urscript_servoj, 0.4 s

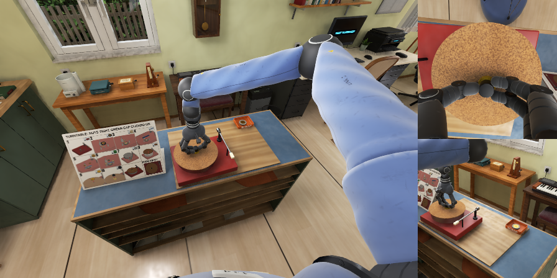R joints 94 20 -110 100 -71 0 69, 725 -9 984, 0 0 -100, -19 98 0, 20, tips 0 -26 158, 15 16 160, -15 18 161. Torso joints 856. Base. Head -7 46. Camera 137 -14 1673, 69 -8 -72, -12 -99 0
servoj([1.6352, 0.3515, -1.9195, 1.7517, -1.2411, -0.0067, 1.1988])
rq_move(222)
set_thumb([0.000, -0.026, 0.158])
set_index([0.015, 0.016, 0.160])
set_middle([-0.015, 0.018, 0.161])
set_torso([0.856])
set_base([0.000, 0.000, 0.0000])
set_head([-0.1178, 0.7996])

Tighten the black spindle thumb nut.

servoj([1.5740, 0.3609, -1.8364, 1.7280, -1.3182, -0.0402, 1.9623])
rq_move(246)
set_thumb([0.000, -0.019, 0.156])
set_index([0.015, 0.010, 0.157])
set_middle([-0.015, 0.009, 0.157])
set_torso([0.859])
set_base([0.000, 0.000, -0.0004])
